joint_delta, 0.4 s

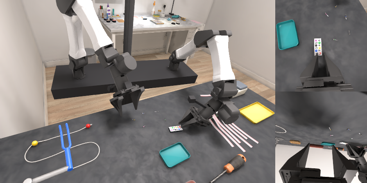R joints 36 4 137 -7 103 12, 388 -98 74, 70 23 -67, -32 95 0, 73. L joints 5 46 87 47 57 93, 478 136 26, -5 -55 -84, -100 4 3, 20. Camera 815 -232 548, -72 28 -63, 29 95 9

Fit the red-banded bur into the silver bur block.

L491496491528501488555
